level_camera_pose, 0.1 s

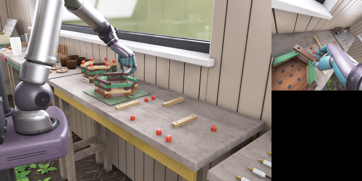R -45 289 1137, 0 100 4, 95 2 -31, 15, tips 15 36 125, 22 67 126, 3 66 126, -10 40 66, -22 39 60. Base. Camera 422, 0 32 95, 100 1 0
R489572534500600504595502469015t500500500i500500500m500500500r500500500l500500500 B500500500

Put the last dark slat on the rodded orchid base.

R489578534500600504595502469001t500513496i501495498m501493498r500501500
